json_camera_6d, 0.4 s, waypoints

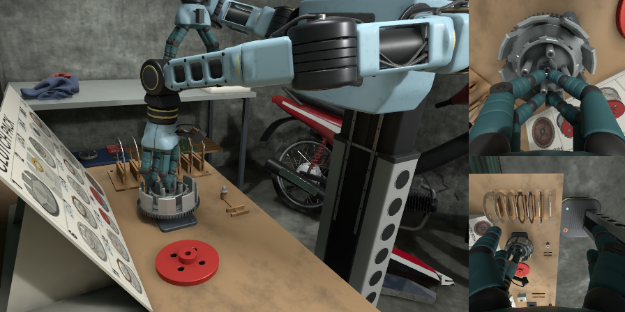R -108 -246 845, -5 93 37, 87 -14 48, 112, tips 19 -66 131, 19 66 131, -19 66 131, -19 -66 131. L -161 51 708, -12 92 38, -12 36 -92, 1, tips 19 9 130, 19 -9 130, -19 -9 131, -19 10 131. Base. Camera 391, 6 -93 -37
{"right": {"position": [-0.108, -0.246, 0.845], "rotation": [-0.492, -0.345, 0.799, 0.869, -0.137, 0.476], "gripper": 0.112, "thumb": [0.019, -0.066, 0.131], "index": [0.019, 0.066, 0.131], "middle": [-0.019, 0.066, 0.131], "ring": [-0.019, -0.066, 0.131]}, "left": {"position": [-0.161, 0.051, 0.708], "rotation": [0.984, 0.162, -0.070, -0.125, 0.362, -0.924], "gripper": 0.001, "thumb": [0.019, 0.009, 0.130], "index": [0.019, -0.009, 0.130], "middle": [-0.019, -0.009, 0.131], "ring": [-0.019, 0.010, 0.131]}, "base": [0.000, 0.000, 0.000]}

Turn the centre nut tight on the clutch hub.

{"right": {"position": [-0.108, -0.246, 0.845], "rotation": [-0.492, -0.345, 0.799, 0.869, -0.138, 0.475], "gripper": 0.112, "thumb": [0.019, -0.066, 0.131], "index": [0.019, 0.066, 0.131], "middle": [-0.019, 0.066, 0.131], "ring": [-0.019, -0.066, 0.131]}, "left": {"position": [-0.148, 0.052, 0.726], "rotation": [0.294, 0.442, -0.847, -0.953, 0.062, -0.298], "gripper": 0.003, "thumb": [0.019, 0.010, 0.131], "index": [0.019, -0.010, 0.132], "middle": [-0.019, -0.010, 0.131], "ring": [-0.019, 0.010, 0.131]}, "base": [0.000, 0.000, 0.000]}
